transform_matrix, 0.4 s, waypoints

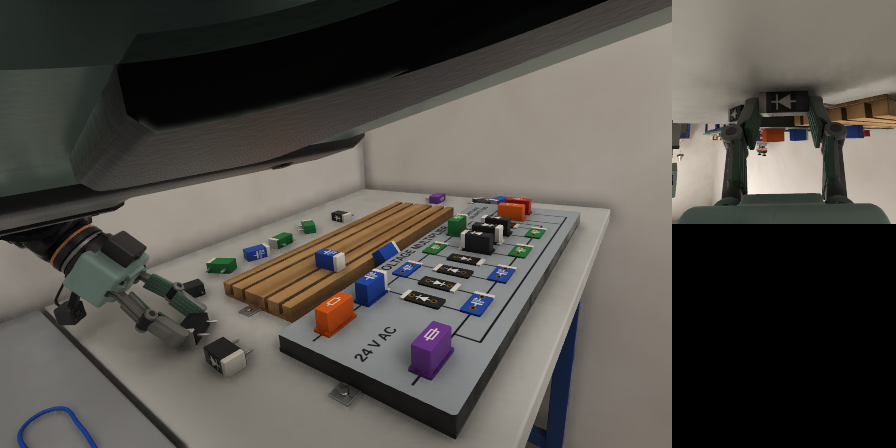R 708 -196 16, -57 -43 -70, 61 -79 0, 45. Base. Camera 279 -12 256, 63 -72 -30, -77 -63 -9
matrix: 0.558 0.607 -0.566 0.708 0.429 -0.795 -0.430 -0.196 -0.711 -0.003 -0.704 0.016; gripper: 0.045
base: 0.000 0.000 0.000

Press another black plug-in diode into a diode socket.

matrix: 0.557 0.607 -0.567 0.707 0.429 -0.795 -0.429 -0.196 -0.711 -0.004 -0.703 0.026; gripper: 0.030
